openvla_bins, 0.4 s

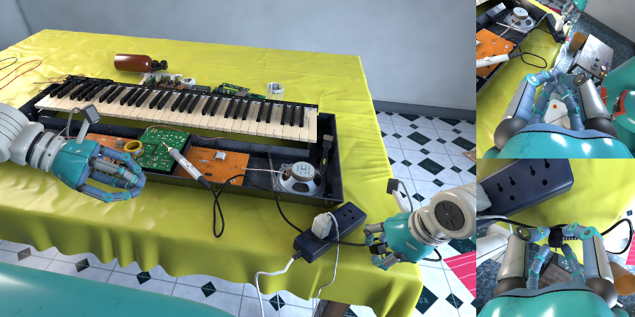R 281 177 600, -16 50 85, 83 53 -15, 30, tips 0 -21 124, 23 0 123, 0 22 123, -22 0 123. L -176 45 521, 86 39 33, 46 -30 -83, 8, tips 0 11 123, 10 0 123, 0 -10 123, -10 0 123. Camera 559, 2 -75 -66

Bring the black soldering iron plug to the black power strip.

128 128 128 128 128 128 25 128 132 126 123 128 126 128 123 126 133 128 126 128 128 128 128 128 128 15 128 128 128 128 128 128 128 128 128 128 128 128
